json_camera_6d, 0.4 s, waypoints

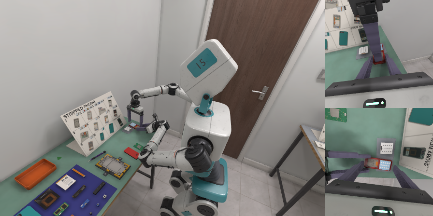R -225 125 1240, -9 85 51, -84 -34 42, 111. L -185 160 1231, -77 13 62, 53 -39 75, 47. Base. Camera 807, 9 -85 -51
{"right": {"position": [-0.225, 0.125, 1.240], "rotation": [-0.532, 0.393, -0.750, -0.841, -0.343, 0.417], "gripper": 0.111}, "left": {"position": [-0.185, 0.160, 1.231], "rotation": [-0.342, -0.909, -0.236, 0.532, -0.395, 0.749], "gripper": 0.047}, "base": [0.000, 0.000, 0.000]}

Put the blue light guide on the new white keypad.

{"right": {"position": [-0.243, 0.111, 1.245], "rotation": [-0.533, 0.393, -0.750, -0.841, -0.343, 0.418], "gripper": 0.053}, "left": {"position": [-0.185, 0.160, 1.230], "rotation": [-0.340, -0.910, -0.238, 0.533, -0.395, 0.748], "gripper": 0.042}, "base": [0.000, 0.000, 0.000]}
